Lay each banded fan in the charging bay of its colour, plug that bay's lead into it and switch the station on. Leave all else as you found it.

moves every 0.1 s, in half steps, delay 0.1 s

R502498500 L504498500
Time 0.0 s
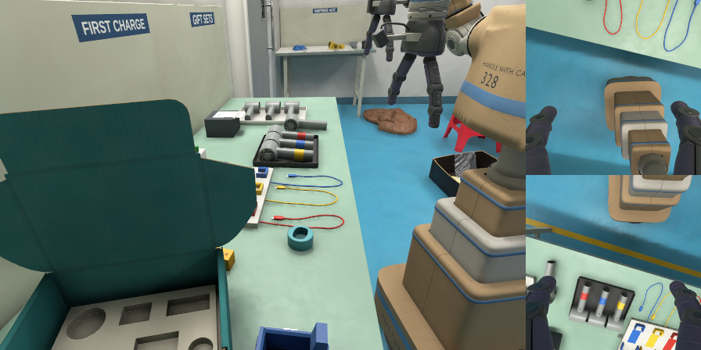C528 R579530482500600500510500400126t500426646i500574647e623460519 L566543390500600500491500600126t500575646i500426647e619473369

L514496494
L532492484e518484468
L556488470e534474442
L574486460e542474426
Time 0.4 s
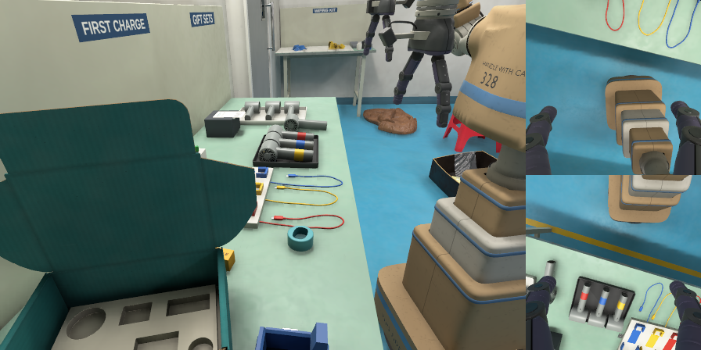C528 R579530482500600500510500400126t500426646i500574647e623460519 L570542388500600500490500600126t500575646i500426647e621471366

L584484455
L588484453
L586484457
L578484460
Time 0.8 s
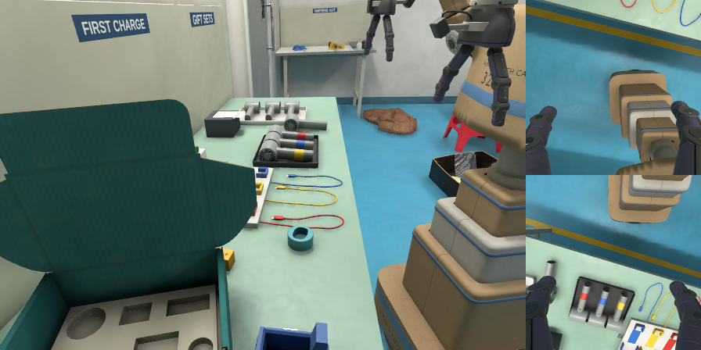C528 R579530482500600500510500400126t500426646i500574647e623460519 L588539378499600500491500600126t500575646i500426647e635466345

L566486466
L548490476
L530494486
hold
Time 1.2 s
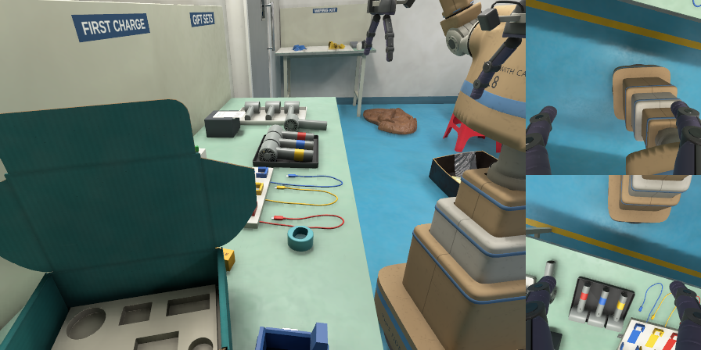C528 R579530482500600500510500400126t500426646i500574647e623461519 L599537373500600500491500600126t500575646i500426647e642466337

L504498500
hold
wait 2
L504496502
L504494502
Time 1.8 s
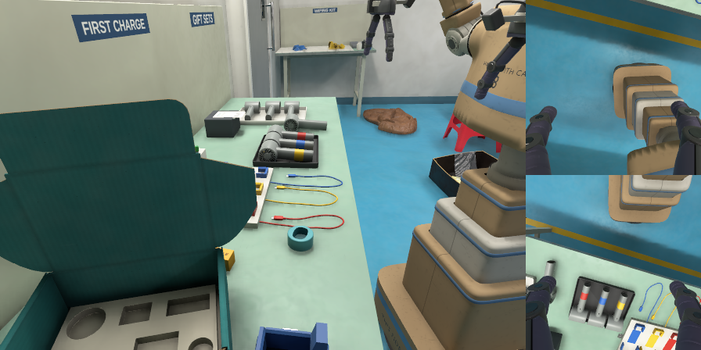C528 R579530482500600500510500400126t500426646i500574647e623460519 L599537373500600500491500600126t500575646i500426647e642466337

hold
hold
hold
B502502499
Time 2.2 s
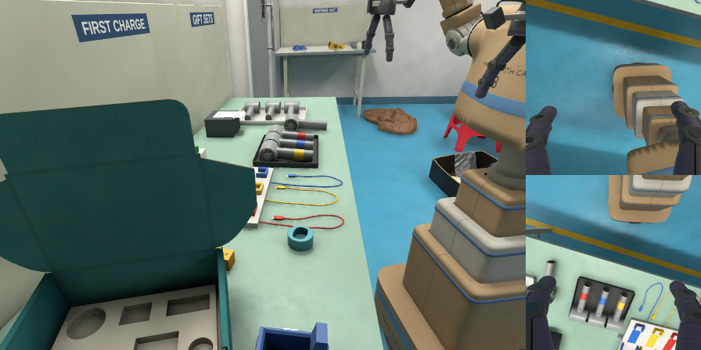C528 R579530482500600500510500400126t500426646i500574647e623460519 L599537373500600500491500600126t500575646i500426647e642465337

B506506498
B513513497
B520520495
R500498494 B526526492
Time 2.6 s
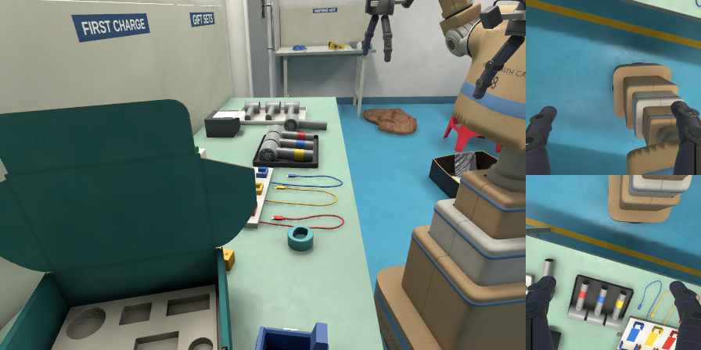C528 R575530478500600500509500400126t500426646i500574647e619461514 L594537369500600500492500600126t500575646i500426647e637465332

L502500496 B531531491
B536537490
B540540489
B544544487
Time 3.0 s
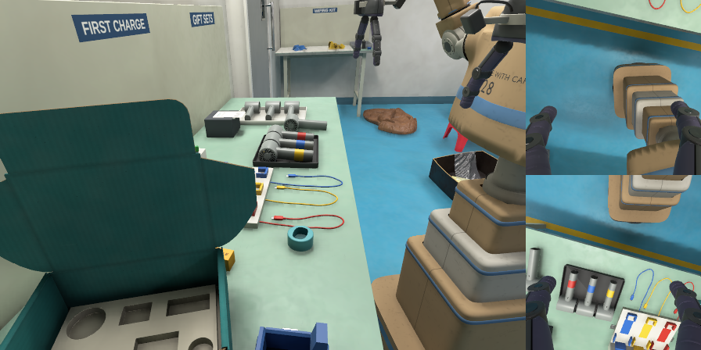C528 R563530464500600500506500400126t500426646i500574647e608461500 L579537355500600500494500600126t500575646i500426647e621465317

B547547486
B549549486
B549548487
B549548486
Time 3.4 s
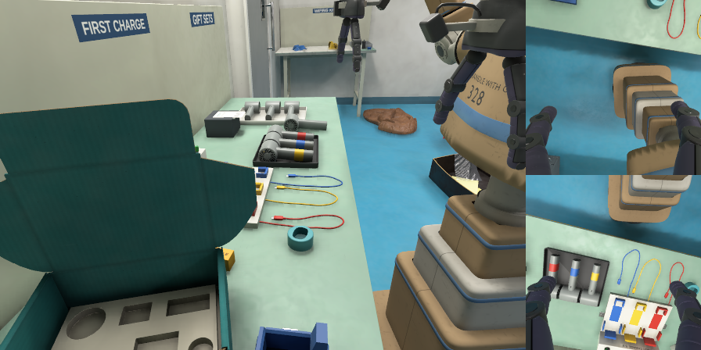C528 R546530447500600500502500400126t500426646i500574647e592461481 L557537336500600500498500600126t500575646i500426647e598465298

B547547486
B545545487
B542542488
B539538489
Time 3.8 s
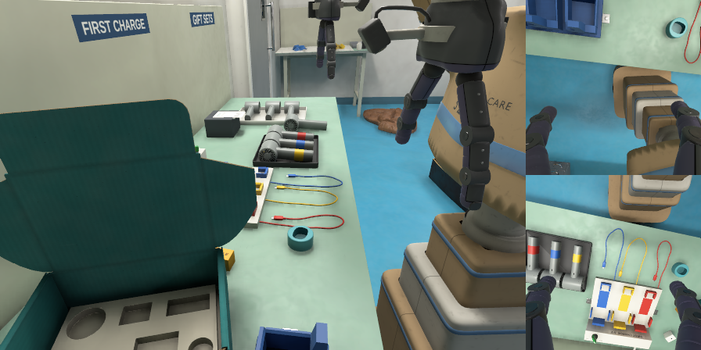C528 R529530431500600500498500400126t500426646i500574647e577460463 L536537320500600500502500600126t500575646i500426647e575465280

B534534491
B528528492
B522522494
B516516496
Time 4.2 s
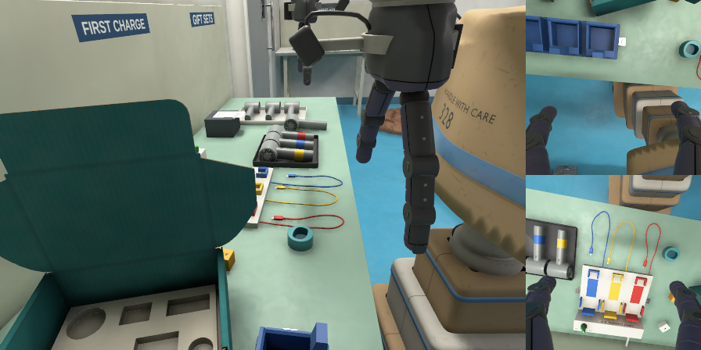C528 R518530421500600500496500400126t500426646i500574647e567460453 L522537310500600500505500600126t500575646i500426647e560465269

B509510497
hold
hold
hold
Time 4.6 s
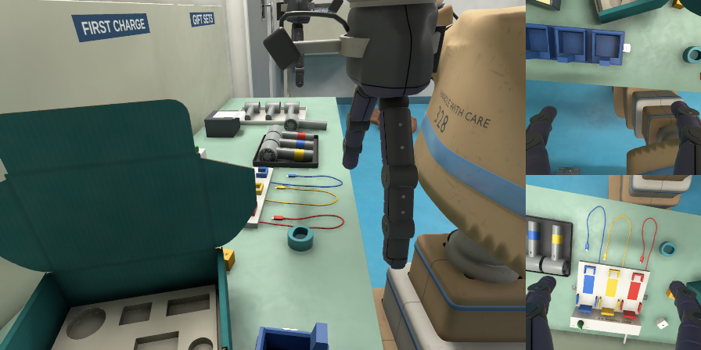C528 R516529419500600500495500400126t500426646i500574647e565460451 L520537309500600500505500600126t500575646i500426647e557465267

hold
hold
hold
hold
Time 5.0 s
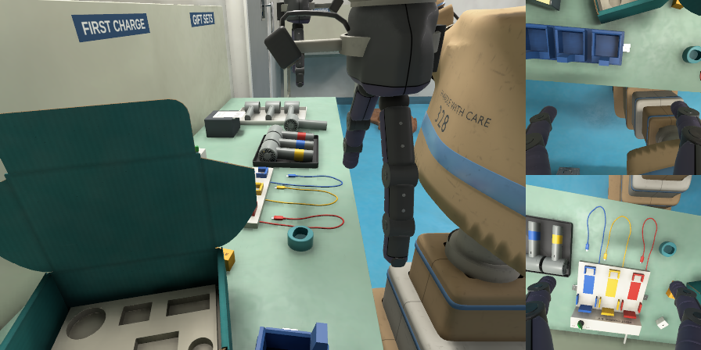C528 R516530419500600500495500400126t500426646i500574647e564460450 L520537309500600500505500600126t500575646i500426647e557465267

R505512522500500502500t500503500i500497500
R504528546501502504500t500512500i500488500
R506542570501504506500
R506548582501504508500t500510499i500489499
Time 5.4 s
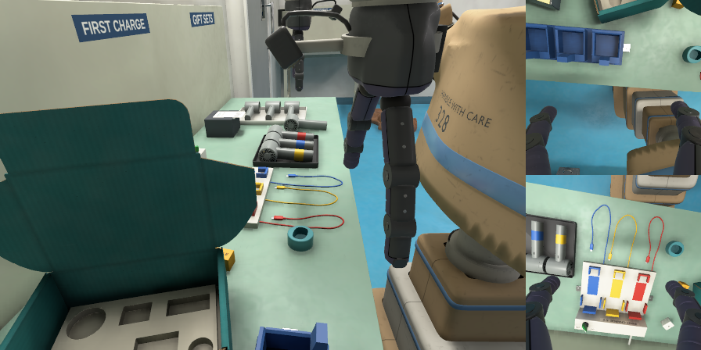C528 R516534425498600500494500400116t500433647i500566647e565462455 L520537309500600500505500600126t500575646i500426647e557465267

R509554590501502508500t500507500i500490500
R509558594501502508500t500506500i500489500
R507558594501504508500t500505500i500488500
R507558592501504510500t500506500i500489500 L502498500
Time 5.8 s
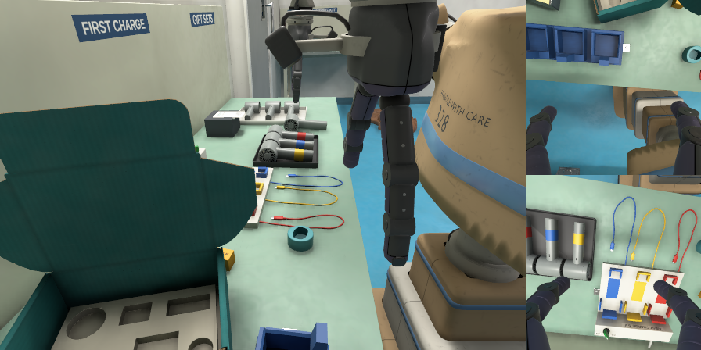C528 R517547447492600500492500400091t500444646i500551647e569471477 L520537309500600500505500600126t500575646i500426647e557465267

R507558592503504510500t500507500i500489500
R507556592503504508500t500508500i500488500
R507556590501504508500t500508500i500488500e521570566
R507556590501504510500t500508500i500489500e525578563
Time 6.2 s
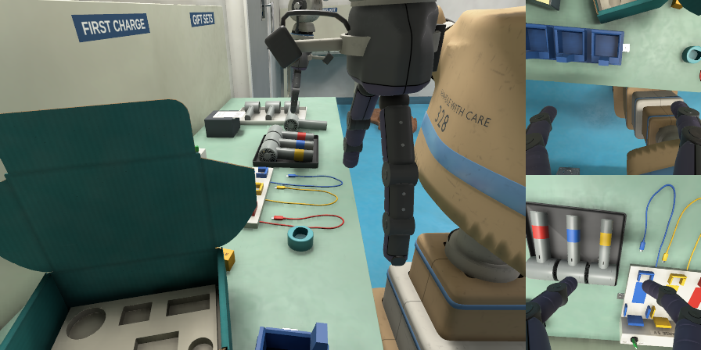C528 R518558464487599501489500401071t500452646i500539647e573480488 L520537309500600500505500600126t500575646i500426647e557465267

R507556592503504510500t500508500i500495500e530576556
R507556592503504510500t500508500i500496500e531580548
R507556592503504508500t500511500e532582542
R507558592503504508500t500504499i500492498e531584534
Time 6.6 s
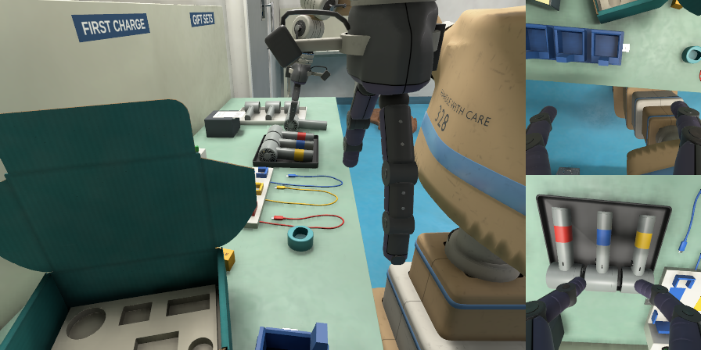C528 R519573486480598502487499401051t500464646i500531647e581502503 L520537309500600500505500600126t500575646i500426647e557465267

R506550584503504508500t500514497i500476493e528574524
R505544576503504508500t500505499i500494499e529562518
R505534562503502508500t500501501i500507502e522548511
R504526546503502506500e517530506
